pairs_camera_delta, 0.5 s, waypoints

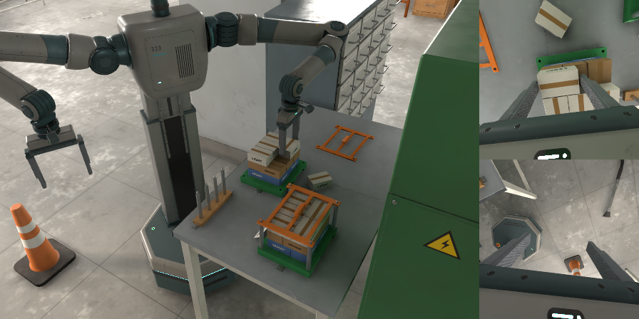R -546 54 1263, 5 79 61, -90 30 -32, 128. L 196 -59 1587, 5 79 61, -55 53 -65, 95. Base. Camera 1070, -4 -79 -61

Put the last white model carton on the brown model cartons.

R: position x=+0 y=+0 z=+0 rotation rx=-0.1 ry=+0.0 rz=+0.0 | L: position x=+44 y=-12 z=-53 rotation rx=+0.6 ry=+12.3 rz=+9.4 | base forward=+0 left=+0 turn_left=+0.0
